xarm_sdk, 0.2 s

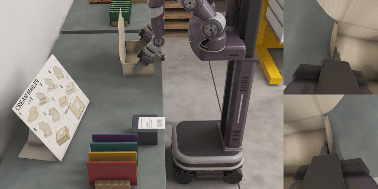R 438 -150 43, 56 -3 -83, 0 -100 4, 18. L 442 93 37, 56 -1 -83, -1 -100 1, 14. Base. Camera 357 1808 1103, 3 -81 -58, -100 -1 -3
right.set_servo_cartesian([437.9, -149.5, 43.1, 177.4, -33.9, 1.3])
right.set_gripper_position(166)
left.set_servo_cartesian([441.9, 93.1, 37.0, 179.4, -33.9, -0.2])
left.set_gripper_position(123)
base.move(0.0, 0.0, 0.0)

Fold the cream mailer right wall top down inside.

right.set_servo_cartesian([438.9, -151.9, 46.0, 174.5, -33.5, 2.9])
right.set_gripper_position(4)
left.set_servo_cartesian([441.8, 95.1, 35.4, 180.3, -33.8, -0.3])
left.set_gripper_position(2)
